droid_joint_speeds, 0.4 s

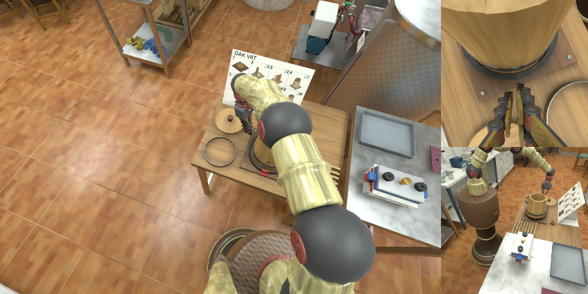R joints -41 33 52 44 -12 64 -34, 548 385 887, -5 -28 -96, -99 16 0, 5. Torso joints 289. Base. Camera 32 232 1759, 37 23 -90, 53 -85 0

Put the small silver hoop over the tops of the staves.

[-0.02, -0.35, 0.25, 0.23, 0.56, -0.63, -0.31, 0.77, 0.000, 0.000, 0.000, 0.000]
